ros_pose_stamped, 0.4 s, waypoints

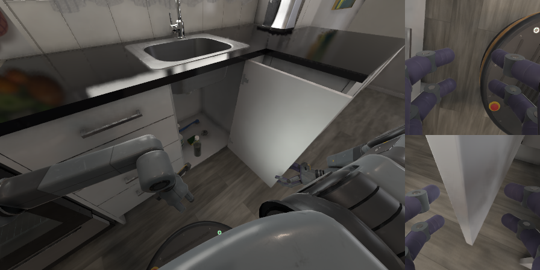R 277 -662 319, 66 48 -58, 59 -81 0, 79, tips 22 -49 175, 22 49 176, -22 49 175, -22 -49 176. L 348 -40 545, 12 -12 -99, -94 -35 -7, 44, tips 22 32 176, 22 -32 176, -22 -31 176, -22 32 176. Camera 122 -36 1106, 62 -31 -72, -45 -89 0
right_pose: {position: {x: 0.2767, y: -0.6616, z: 0.3193}, orientation: {x: -0.844, y: -0.274, z: -0.439, w: 0.141}}
right_gripper: {position: 0.0790}
right_thumb: {thumb_x: 0.0223, thumb_y: -0.0492, thumb_z: 0.1754}
right_index: {index_x: 0.0221, index_y: 0.0491, index_z: 0.1756}
right_middle: {middle_x: -0.0221, middle_y: 0.0494, middle_z: 0.1754}
right_ring: {ring_x: -0.0221, ring_y: -0.0494, ring_z: 0.1755}
left_pose: {position: {x: 0.3482, y: -0.0396, z: 0.5446}, orientation: {x: 0.816, y: -0.571, z: 0.083, w: 0.014}}
left_gripper: {position: 0.0444}
left_thumb: {thumb_x: 0.0225, thumb_y: 0.0318, thumb_z: 0.1758}
left_index: {index_x: 0.0221, index_y: -0.0318, index_z: 0.1759}
left_middle: {middle_x: -0.0221, middle_y: -0.0315, middle_z: 0.1762}
left_ring: {ring_x: -0.0221, ring_y: 0.0320, ring_z: 0.1757}

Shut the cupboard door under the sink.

right_pose: {position: {x: 0.2730, y: -0.6334, z: 0.3197}, orientation: {x: -0.845, y: -0.273, z: -0.439, w: 0.141}}
right_gripper: {position: 0.0792}
right_thumb: {thumb_x: 0.0223, thumb_y: -0.0493, thumb_z: 0.1754}
right_index: {index_x: 0.0221, index_y: 0.0491, index_z: 0.1755}
right_middle: {middle_x: -0.0221, middle_y: 0.0498, middle_z: 0.1754}
right_ring: {ring_x: -0.0221, ring_y: -0.0497, ring_z: 0.1756}
left_pose: {position: {x: 0.3483, y: -0.0395, z: 0.5446}, orientation: {x: 0.816, y: -0.571, z: 0.083, w: 0.015}}
left_gripper: {position: 0.0443}
left_index: {index_x: 0.0221, index_y: -0.0319, index_z: 0.1755}
left_middle: {middle_x: -0.0221, middle_y: -0.0318, middle_z: 0.1763}
left_ring: {ring_x: -0.0221, ring_y: 0.0321, ring_z: 0.1765}
